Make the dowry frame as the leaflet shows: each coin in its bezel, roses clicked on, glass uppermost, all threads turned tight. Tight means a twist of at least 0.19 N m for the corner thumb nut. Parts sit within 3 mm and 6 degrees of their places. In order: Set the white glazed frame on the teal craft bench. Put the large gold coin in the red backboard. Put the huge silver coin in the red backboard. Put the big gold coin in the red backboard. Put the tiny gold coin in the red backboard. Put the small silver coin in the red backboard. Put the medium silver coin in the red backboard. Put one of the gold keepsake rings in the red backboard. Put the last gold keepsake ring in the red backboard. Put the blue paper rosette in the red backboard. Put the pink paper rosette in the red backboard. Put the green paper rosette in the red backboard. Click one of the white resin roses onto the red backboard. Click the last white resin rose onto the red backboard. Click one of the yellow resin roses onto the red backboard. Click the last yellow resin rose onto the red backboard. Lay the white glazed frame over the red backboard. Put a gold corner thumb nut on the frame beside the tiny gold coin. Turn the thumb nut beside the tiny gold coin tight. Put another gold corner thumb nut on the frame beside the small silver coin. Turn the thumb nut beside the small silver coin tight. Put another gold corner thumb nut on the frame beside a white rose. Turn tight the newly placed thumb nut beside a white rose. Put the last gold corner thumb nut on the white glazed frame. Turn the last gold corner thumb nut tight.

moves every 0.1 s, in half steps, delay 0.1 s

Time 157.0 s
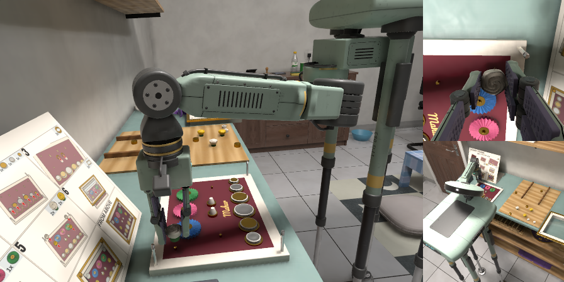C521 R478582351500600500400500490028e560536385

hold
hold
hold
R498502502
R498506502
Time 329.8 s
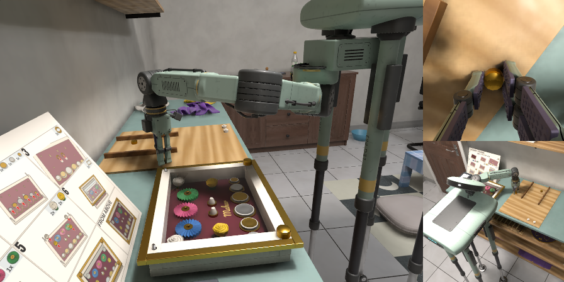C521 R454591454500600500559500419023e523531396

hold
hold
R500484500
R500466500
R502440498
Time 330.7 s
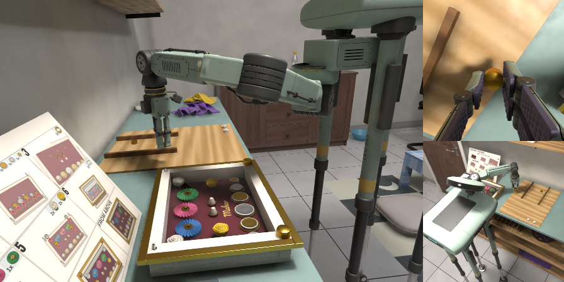C521 R456575454500600500559500419023e526523397

R533488419500486498500e558500463
R519502414500476498500e554506466
R511502425500468500500e546498477
R508500432498462500500
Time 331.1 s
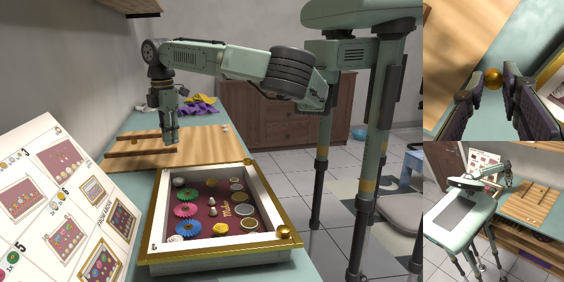C521 R463570440500600501567501425023e538521390

R506500438498462500500
R506500442500462500500
R505500444500462500500
R506500442498462500500e528490493
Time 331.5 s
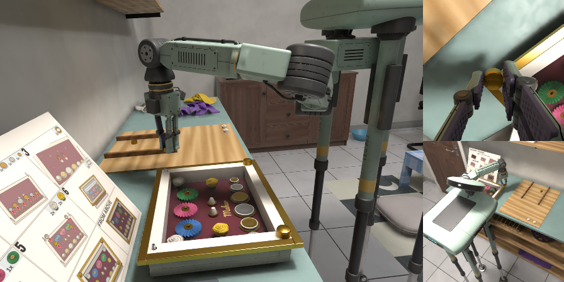C521 R465570426500600500585500447023e545521386

R506500442498462500500e528490493
R508500442500462500500e526494493
R508500442500464500500e524494495
R506500440500464500500
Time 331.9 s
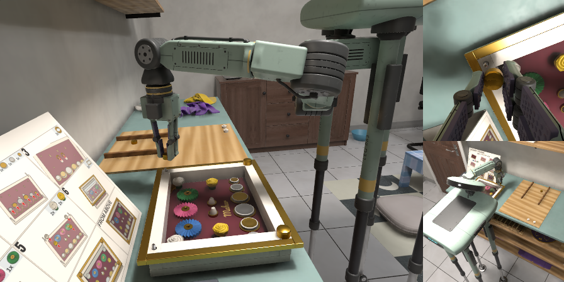C521 R466570415500600500595500470023e551519385

R506500442498462500500
R508500442498462500500
R507500444500464500500
R506500442500464500500e515494499
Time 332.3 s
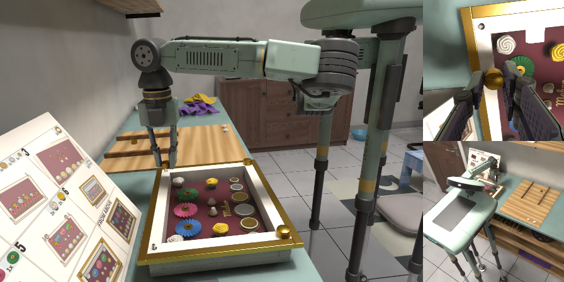C521 R468570401500600500600500502023e556519384

R506500440500462500500
R506498442498462502500
R508500442498462502500
R508500442500462500500
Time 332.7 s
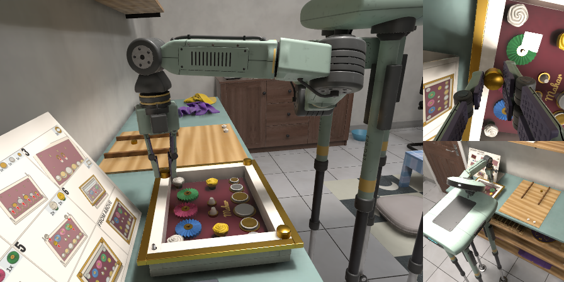C521 R469570388500600500596500530023e559518383

R505500444500464500500e504496501
R506500442498464500500e502494502
R508498440498462500500e502496500
R508500440500462500500
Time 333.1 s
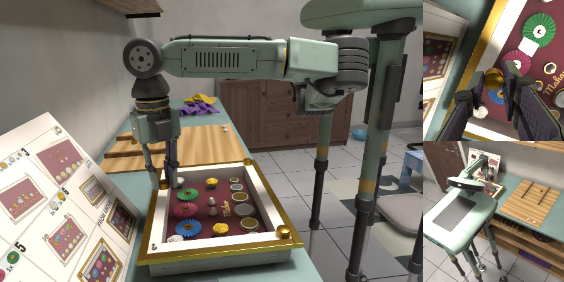C521 R470570376500600500584500555023e560518383

R506500442500462500500
R505500444498462500500
R506500440498464500500
R508502428500466502500e490506500
